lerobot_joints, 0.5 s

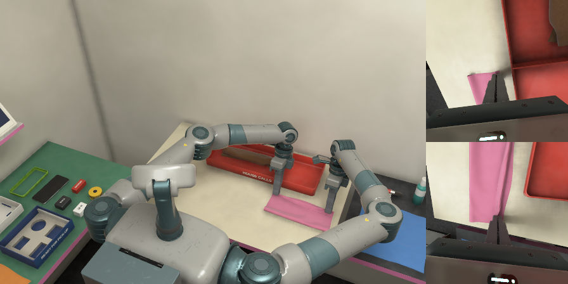R joints 83 39 -87 76 -86 99 -49, 651 -304 22, -24 1 -97, 97 -5 -24, 2. L joints 91 -8 -104 46 111 -89 -41, 661 -92 22, -25 1 -97, 97 -5 -25, 2. Torso joints 615. Base. Camera -528 -451 1329, 67 36 -65, 44 -90 -4
{"right_j1.pos": 83.4, "right_j2.pos": 38.9, "right_j3.pos": -86.7, "right_j4.pos": 76.4, "right_j5.pos": -86.0, "right_j6.pos": 98.7, "right_j7.pos": -49.3, "right_grip.pos": 2, "left_j1.pos": 90.6, "left_j2.pos": -7.5, "left_j3.pos": -103.9, "left_j4.pos": 45.9, "left_j5.pos": 111.0, "left_j6.pos": -89.3, "left_j7.pos": -41.1, "left_grip.pos": 2, "t1.pos": 615.4, "forward.pos": 0.0, "left.pos": 0.0, "turn_left.pos": 0.0}

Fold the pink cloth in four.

{"right_j1.pos": 83.6, "right_j2.pos": 38.2, "right_j3.pos": -86.8, "right_j4.pos": 74.8, "right_j5.pos": -86.6, "right_j6.pos": 98.3, "right_j7.pos": -50.2, "right_grip.pos": 9, "left_j1.pos": 90.4, "left_j2.pos": -8.8, "left_j3.pos": -104.0, "left_j4.pos": 42.6, "left_j5.pos": 110.3, "left_j6.pos": -89.8, "left_j7.pos": -43.0, "left_grip.pos": 10, "t1.pos": 615.5, "forward.pos": 0.1, "left.pos": 0.1, "turn_left.pos": 0.0}
